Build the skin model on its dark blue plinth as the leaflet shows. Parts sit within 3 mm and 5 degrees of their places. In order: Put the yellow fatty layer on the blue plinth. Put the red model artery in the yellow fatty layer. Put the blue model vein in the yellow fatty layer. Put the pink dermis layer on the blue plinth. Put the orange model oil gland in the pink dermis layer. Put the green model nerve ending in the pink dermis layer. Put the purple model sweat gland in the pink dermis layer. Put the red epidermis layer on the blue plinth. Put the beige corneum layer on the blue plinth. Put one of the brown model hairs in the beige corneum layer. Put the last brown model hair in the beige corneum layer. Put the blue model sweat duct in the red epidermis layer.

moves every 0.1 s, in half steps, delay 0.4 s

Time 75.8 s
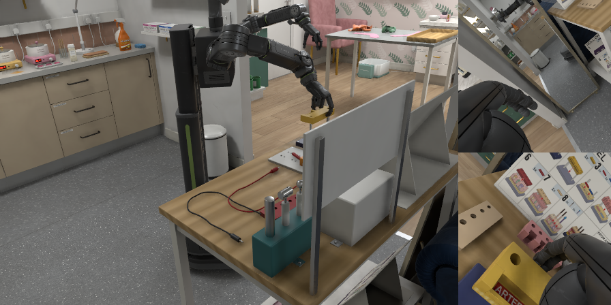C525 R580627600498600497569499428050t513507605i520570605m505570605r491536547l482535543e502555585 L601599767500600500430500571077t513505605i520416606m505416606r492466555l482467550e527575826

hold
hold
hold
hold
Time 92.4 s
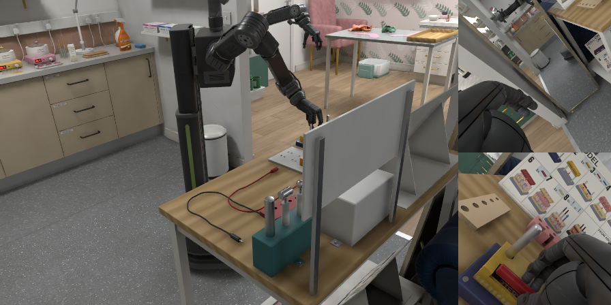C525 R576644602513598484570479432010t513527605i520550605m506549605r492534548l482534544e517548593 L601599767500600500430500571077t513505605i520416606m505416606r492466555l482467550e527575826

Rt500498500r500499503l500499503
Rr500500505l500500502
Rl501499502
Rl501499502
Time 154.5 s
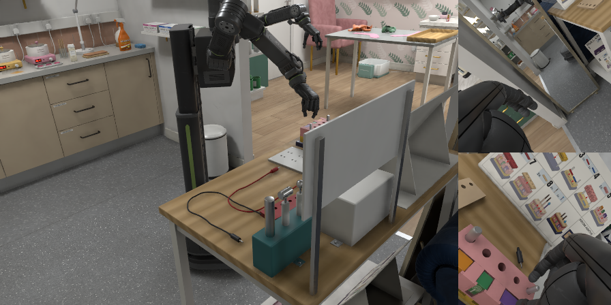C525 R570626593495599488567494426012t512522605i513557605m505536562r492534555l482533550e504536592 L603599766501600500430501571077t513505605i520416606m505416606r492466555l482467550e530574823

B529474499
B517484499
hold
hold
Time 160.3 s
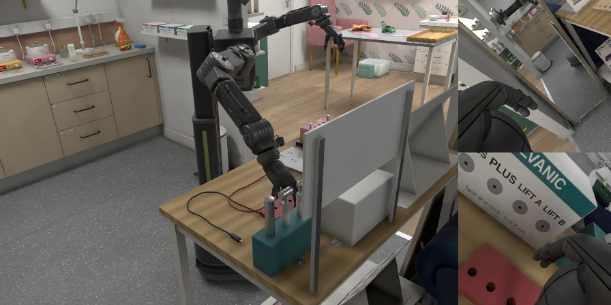C525 R532647482499600500559500419081t513492604i520587605m505587605r492534555l482533550e486572560 L624599745500600500430500572077t513505605i520416606m505416606r492466555l482467550e550575804

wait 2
R496512503502502498500t500501500i500499500m500499500
R496524503t500507501i500494501m500494500
R496532503t500512500i500489500m500488500
R498532502t499513500i500488500m500488500
R498522502t499510500i501490500m500488500
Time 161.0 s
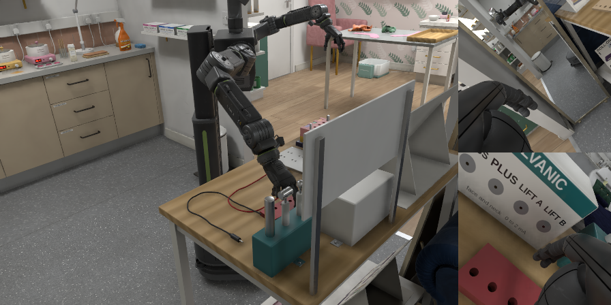C525 R532648483500600500559500419081t513492604i519587605m505587605r492534555l482533550e486572560 L624599745500600500430500572077t513505605i520416606m505416606r492466555l482467550e550575804

Rt500511500i501490500m500488500
Rt500513500i500489500m500488500
Rt500505500i499500500m500498500
Rt501518498i499496499m500494498r500500499l500500498
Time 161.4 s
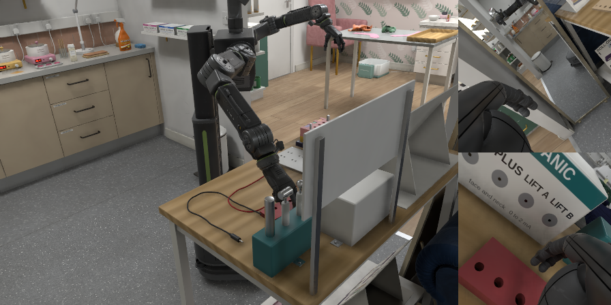C525 R532652483500600501558500419058t513504605i519575605m505575605r492534555l482533550e487575559 L624599745500600500430500572077t513505605i520416606m505416606r492466555l482467550e550575804

Rt502530495i499491499m500489497r500500497
Rt502533493i499487498m500486496
Ri499484498m500483496l501500498
R498494502r500500498
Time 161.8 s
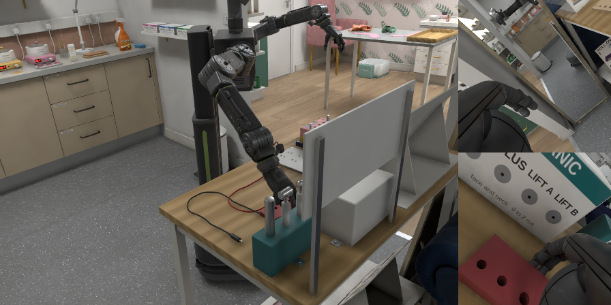C525 R532653483500600500558500419052t512506605i520571606m505571606r492534555l482533550e487575559 L624599745500600500430500572077t513505605i520416606m505416606r492466555l482467550e550575804

R499464506500496498500r500500498l501500498
R502432514500488498500r500500498l500500498
R509410531498476498500
R514408548500462500500r500500498l500500498
R520420560500454500500
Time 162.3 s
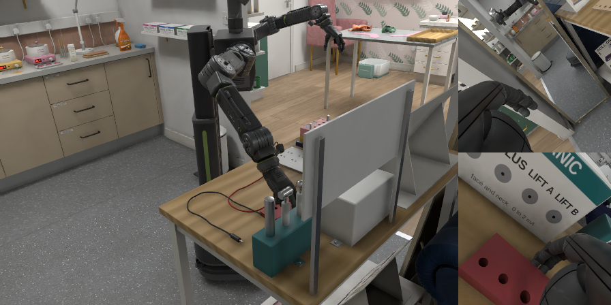C525 R532653483500600501558500419050t513508605i520571605m505571605r492534552l483533547e486575560 L624599745500600500430500572077t513505605i520416606m505416606r492466555l482467550e550575804

R522436563500448500500
R523452565500446500500r499501499l500501499
R523462565500446500500
R523468565500446498500
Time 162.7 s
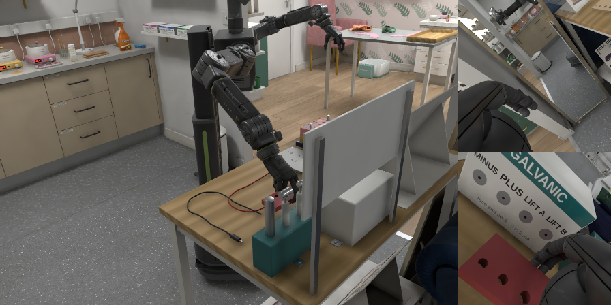C525 R534641488500600500568500427050t512508605i520571605m505571605r492533550l482533545e479570563 L624599745500600500430500572077t513505605i520416606m505416606r492466555l482467550e550575804

R523472567502446500500e483506507
R523476567502446500500r500501499l500501499
R523478567502446500500
R523482565502446498500
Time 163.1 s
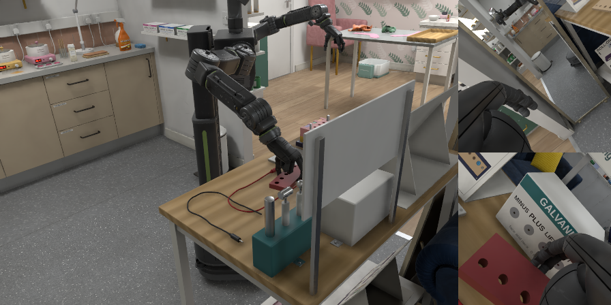C525 R537633497500600500586500449050t512508605i520571605m505571605r491534548l482534544e474570565 L624599745500600500430500572077t513505605i520416606m505416606r492466555l482467550e550575804

R523484565500446498500
R523486565500446500500
R525488567500446500500
R525490567502446500500r500501499
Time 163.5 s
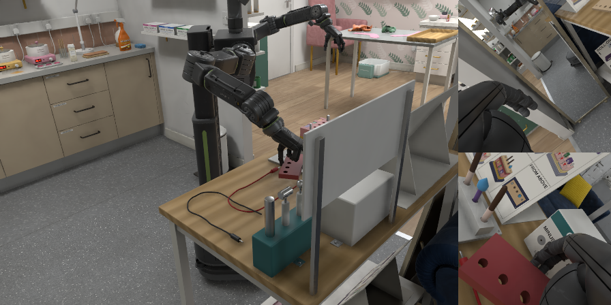C525 R542630508500600500598500478050t512508605i520571605m505571605r492535547l482535543e471571566 L624599745500600500430500572077t513505605i520416606m505416606r492466555l482467550e550574804

R525490567502446500500
R523492567502446500500
R523492567500446500500
R523492565500446500500
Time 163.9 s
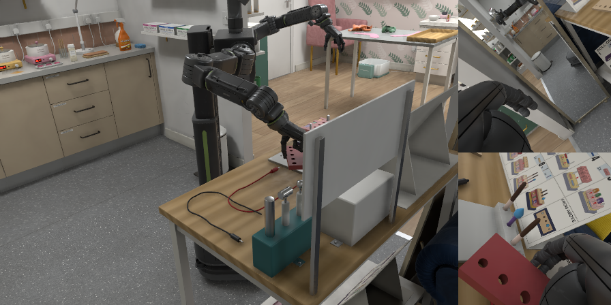C525 R546628518500600500600500507050t512508605i520571605m505571605r492535547l482535543e471573566 L624599745500600500430500572077t513505605i520416606m505416606r492466555l482467550e550574804

R523494565500446500500
R523494565502448500500
R523494565502448500500
R523494565502448500500
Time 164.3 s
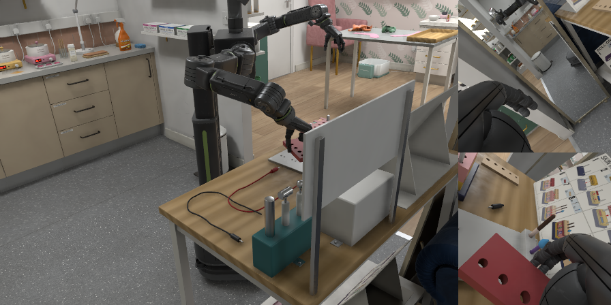C525 R549627527500600500595500532050t512508605i520571605m505571605r492536547l482535543e473575565 L624599745500600500430500572077t513505605i520416606m505416606r492466555l482467550e550574804

R523494565500446500500e529488489
R523496565500446500500e533482489
R523496565500448500500e539474488
R523496565500448500500e539472490
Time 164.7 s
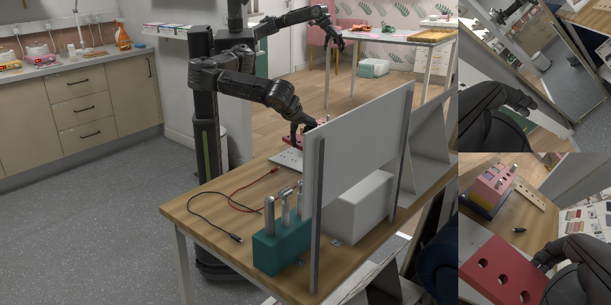C525 R554626538500600500580500560050t512508605i520571605m505571605r492536547l482535543e476576563 L624599745500600500430500572077t513505605i520416606m505416606r492466555l482467550e550574804

R523494565500448500500e541476489
R523494565500446500500e545480489
R523494565502448500500t503532492e547484488
R523496565502448500500e549482490
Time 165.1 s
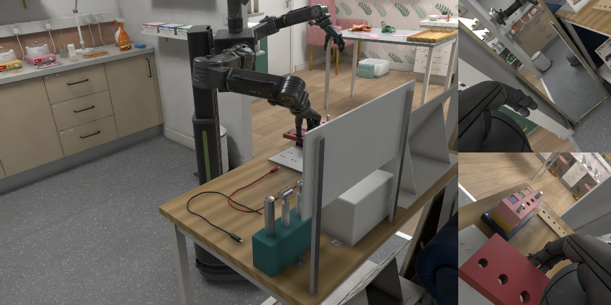C525 R557626548500600499560501580050t512508605i520571605m505571605r492536547l482535543e481572562 L624599745500600500430500572077t513505605i520416606m505416606r492466555l482467550e550574804

R523496565500448500500e551488490
R523496565500448500500e554478493
R523494565500448500500e560472494
R523496565500448500500e567458499
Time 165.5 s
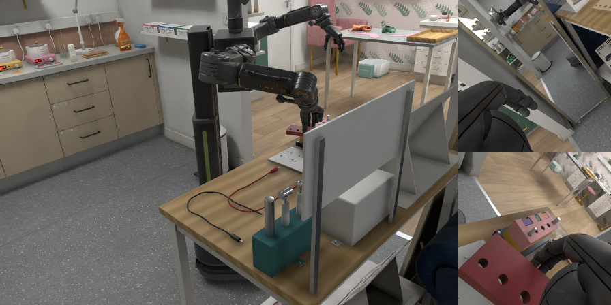C525 R561625557500600499538501593050t513509605i520571605m505571605r492536547l482535543e488569560 L624599745500600500430500572077t513505605i520416606m505416606r492466555l482467550e550574804

R523496565500446500500e569454503
R523496565502446500500e572454507
R523496565502448500500e575456510
R523496565502448500500e575460512
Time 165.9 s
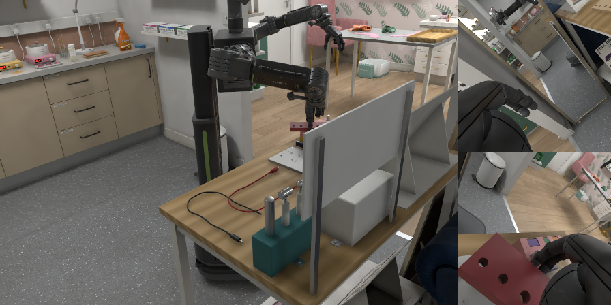C525 R565625566500600499511501599050t513509605i520571605m505571605r492536547l482535543e496565559 L624599745500600500430500572077t513505605i520416606m505416606r492466555l482467550e550574804

R523496565500448500500e578458518
R523496565500448500500e580460521
R523496567500448500500e581460525
R523498567502448500500e579464528
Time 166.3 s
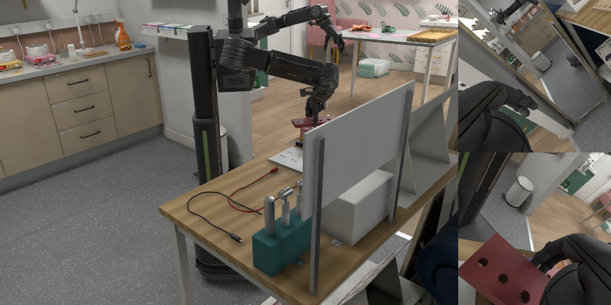C525 R569624576500600499482501598050t513509605i520571605m505571605r492536547l482535543e507558560 L624599745500600500430500572077t513505605i520416606m505416606r492466555l482467550e550575804

R521502566502448500500e582468531
R520512558502454500500e578472534
R516522548502460500500e570480531
R509520533502474498500
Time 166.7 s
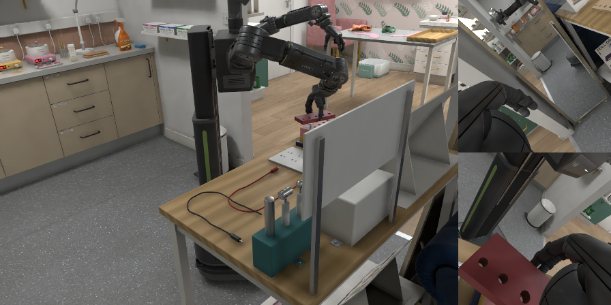C525 R573624588500600499452501588050t513509605i520571605m505571605r492536547l482535543e520551564 L624599745500600500430500572077t513505605i520416606m505416606r492466555l482467550e550574804

hold
hold
hold
R498498498500500500500
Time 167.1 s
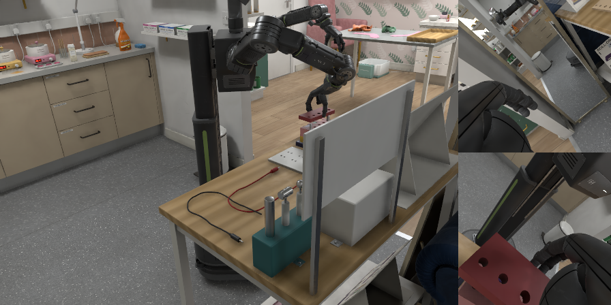C525 R576626595499600499434500575050t513509605i520571605m505571605r492536547l482535543e531547569 L624599745500600500430500572077t513505605i520416606m505416606r492466555l482467550e550574804

hold
hold
R498500500
R498504500
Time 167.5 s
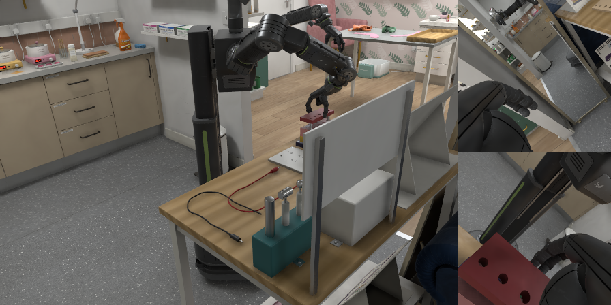C525 R576627597500600500431500573050t513509605i520571605m505571605r492536547l482535543e532547569 L624599745500600500430500572077t513505605i520416606m505416606r492466555l482467550e550574804

R498508500
R498512500
R498512500
R498514500
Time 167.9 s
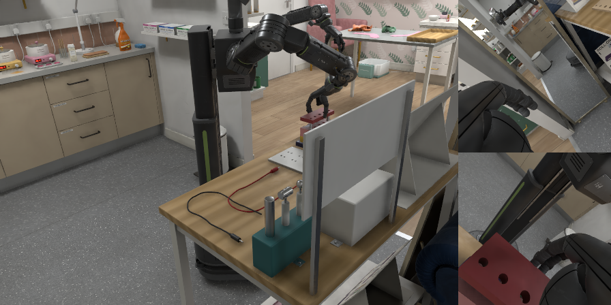C525 R577627596500600500431500573050t513509605i520571605m505571605r492536547l482535543e532548569 L624599745500600500430500572077t513505605i520416606m505416606r492466555l482467550e550574804

R498514500
R498514500
R498514500
R498514500t501531493i500485499
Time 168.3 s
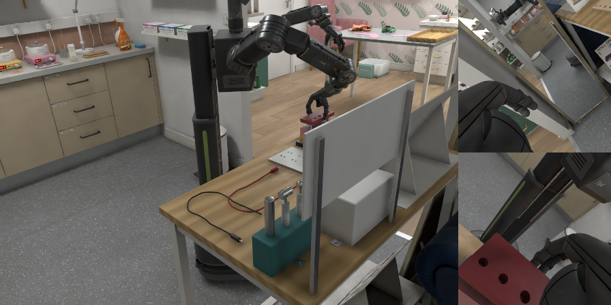C525 R577629596500600500431500573050t513509605i520571605m505571605r492536547l482535543e533549569 L624599745500600500430500572077t513505605i520416606m505416606r492466555l482467550e550574804

R498514500
R498514500
R498512500
hold
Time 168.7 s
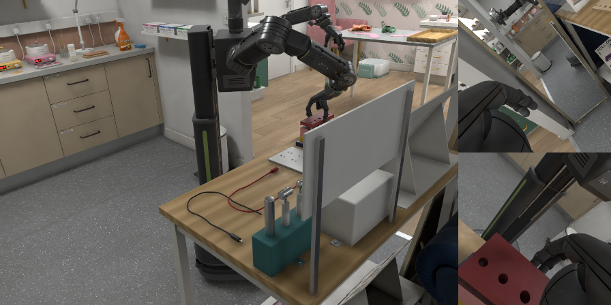C525 R577632596500600500432500573050t513509605i520571605m505571605r492536547l482535543e534550569 L624599745500600500430500572077t513505605i520416606m505416606r492466555l482467550e550574804

hold
hold
Rt501521497i499490499m499489498
Rt500505500i500498500m500497500
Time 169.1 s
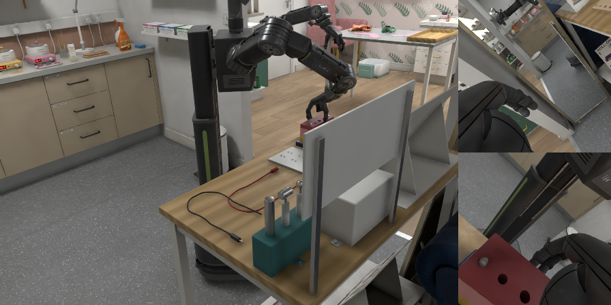C525 R577634596500600500432500573050t513509605i521571605m506571605r492536547l482535543e534551568 L624599745500600500430500572077t513505605i520416606m505416606r492466555l482467550e550574804

Rt500499500i500501500m500501500
Rt500499500i500502500m500501500
Rt500499500i500502500m500502500
Rt500498500i500502500m500502500
Rt500492499i500506500m500507500r500500501l500500501
Rt500493500i499506500m500507500r500498505l501498502
Rt500496500i499503500m500504500r500499504l500498504
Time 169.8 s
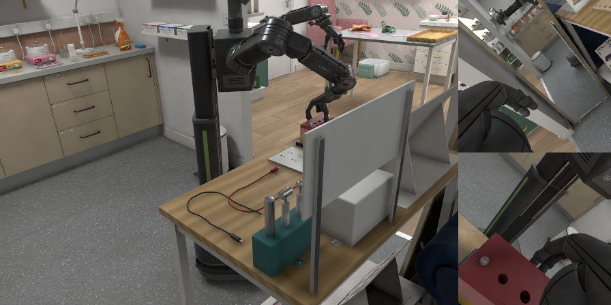C525 R577634596500600500431500573055t513506605i521573605m506573605r492536547l482535543e535551568 L624599745500600500430500572077t513505605i520416606m505416606r492466555l482467550e550574804

Ri499499500m500499500r500499503l500499503
Rt500502500r500500502l500500502
Rl500500501
Rr500500502l501500501
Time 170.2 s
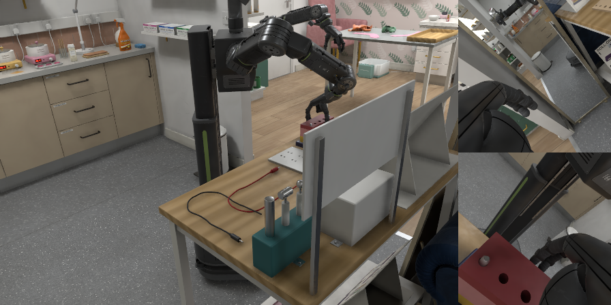C525 R577634596500600500431500573068t513499604i520579605m506580605r492534550l482533545e535551568 L624599745500600500430500572077t513505605i520416606m505416606r492466555l482467550e550574804

Rl500500501
Rr500500502l500500501
Rl500500501
Rr500500502l500500501
Rl501500501
Rl501500501
hold
R496500499l500500501
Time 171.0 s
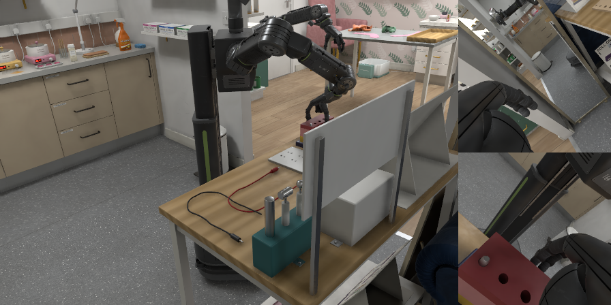C525 R577634596500600500431500573064t513501604i520577605m506578605r492534555l482533549e535551568 L624599745500600500430500572077t513505605i520416606m505416606r492466555l482467550e550574804

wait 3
R498498500
hold
hold
R498482500
R498460500e489480506
R498440500e483474507
R498432500e481468509
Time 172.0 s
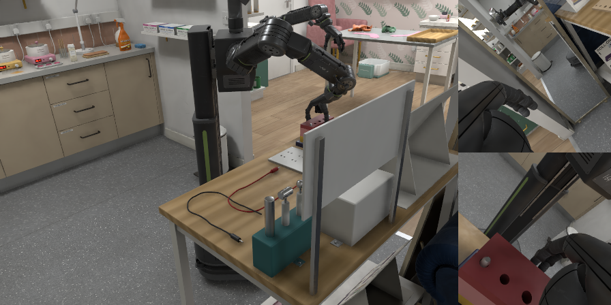C525 R577634596500600500431500573064t513501604i520577605m506578605r492534555l482533550e534551568 L624599745500600500430500572077t513505605i520416606m505416606r492466555l482467550e550574804

R498446500e487474508
R498466500
hold
hold
